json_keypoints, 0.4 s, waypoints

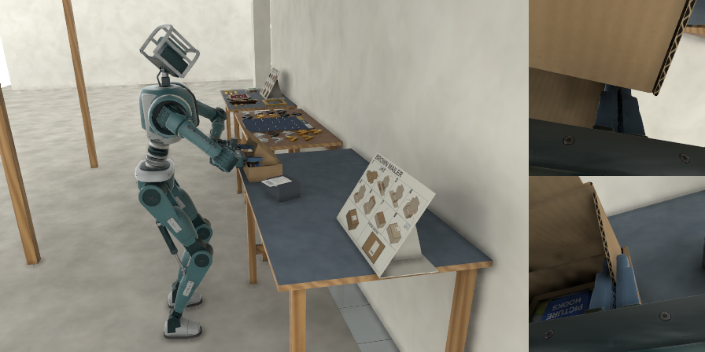R 441 -98 932, 100 2 -9, 2 -100 -3, 2. L 429 126 929, 99 5 -9, -5 100 -1, 2. Base. Camera 196 -2062 1567, 13 93 -34, 99 -14 -2
{"right": {"points": [321.5, -100.9, 943.1, 440.7, -87.1, 932.3, 441.2, -109.4, 931.6]}, "left": {"points": [309.2, 120.1, 940.1, 428.0, 137.6, 929.1, 429.2, 115.4, 929.4]}, "base": [0.0, 0.0, 0.000]}

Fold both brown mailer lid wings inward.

{"right": {"points": [322.3, -101.0, 941.2, 440.7, -66.9, 931.0, 442.6, -127.0, 929.1]}, "left": {"points": [309.8, 119.5, 940.9, 428.9, 133.5, 930.2, 429.6, 113.5, 930.4]}, "base": [-0.1, -0.2, 0.000]}
